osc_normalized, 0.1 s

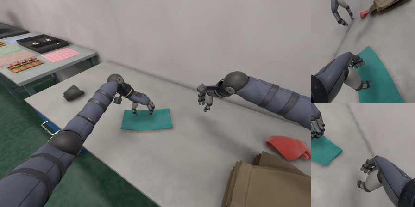R 602 -227 953, 0 0 -100, 99 14 0, 32, tips 15 24 124, 21 70 125, 4 70 125, -13 71 122, -28 73 109. L 635 66 866, -1 -3 -100, -6 100 -3, 56, tips 15 -11 124, 21 -82 126, 4 -83 125, -12 -83 121, -28 -85 109. Base. Head 0 42. Camera 134 0 1388, 74 0 -67, 0 -100 0

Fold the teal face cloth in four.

[0.000, 0.000, 0.000, 0.000, 0.000, 0.000, 0.34, 0.000, 0.000, 0.000, 0.000, 0.000, 0.000, 0.000, 0.000, 0.000, 0.000, 0.000, 0.000, 0.000, 0.000, 0.000, 0.015, -0.032, -0.033, 0.000, -0.005, -0.006, -0.16, 0.000, 0.000, 0.000, 0.000, 0.000, 0.000, 0.000, 0.000, 0.000, 0.000, 0.000, 0.000, 0.000, 0.000, 0.000, 0.000, 0.000, 0.000, 0.000, 0.000]
